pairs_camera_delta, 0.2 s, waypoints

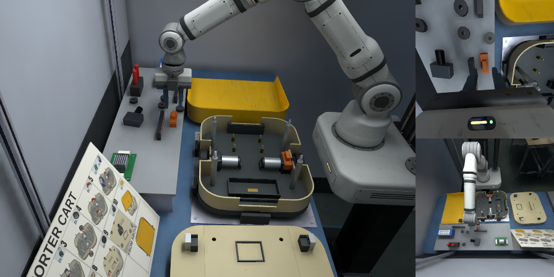R -110 -111 1094, -6 77 63, 100 3 6, 33. Base. Camera 769, 6 -77 -63

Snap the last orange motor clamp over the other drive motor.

position x=-3 y=+28 z=+24 rotation rx=-0.3 ry=+0.2 rz=-0.3 | base forward=+0 left=+0 turn_left=+0.0
